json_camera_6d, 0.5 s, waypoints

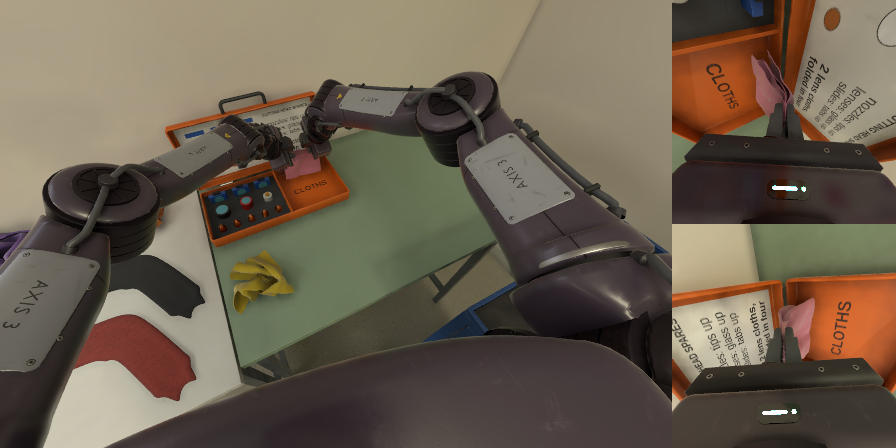R -80 -238 808, -25 6 97, 37 93 4, 4. L -141 -216 795, 23 -13 96, -36 -93 -4, 4. Base. Head -16 54. Camera 640, 0 -58 -82
{"right": {"position": [-0.080, -0.238, 0.808], "rotation": [0.894, -0.366, 0.257, 0.368, 0.929, 0.043], "gripper": 0.004}, "left": {"position": [-0.141, -0.216, 0.795], "rotation": [-0.904, 0.339, 0.261, -0.360, -0.932, -0.035], "gripper": 0.004}, "base": [0.000, 0.000, 0.000], "head": [-0.278, 0.949]}

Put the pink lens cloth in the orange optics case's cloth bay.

{"right": {"position": [-0.057, -0.169, 0.826], "rotation": [0.894, -0.366, 0.259, 0.368, 0.929, 0.044], "gripper": 0.003}, "left": {"position": [-0.120, -0.147, 0.813], "rotation": [-0.905, 0.339, 0.258, -0.360, -0.932, -0.038], "gripper": 0.000}, "base": [0.000, 0.000, 0.000], "head": [-0.280, 0.949]}
